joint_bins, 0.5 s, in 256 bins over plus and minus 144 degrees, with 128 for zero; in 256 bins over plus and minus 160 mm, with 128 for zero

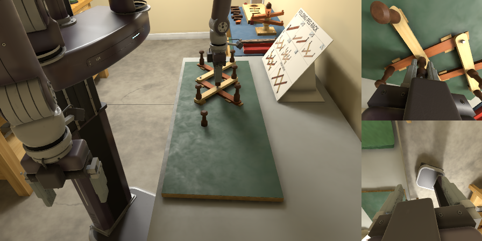R joints 40 19 41 113 0 6 22, 270 -363 227, 0 0 -100, -88 -47 0, 94. L joints 42 73 -3 117 -2 -6 166, 295 399 93, 0 -1 -100, -45 89 0, 25. Torso joints 957. Base. Camera 608 -536 633, -38 69 -61, 90 43 -7

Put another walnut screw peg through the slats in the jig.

128 128 128 128 128 128 128 255 128 128 128 128 128 128 128 0 128 128 128 128
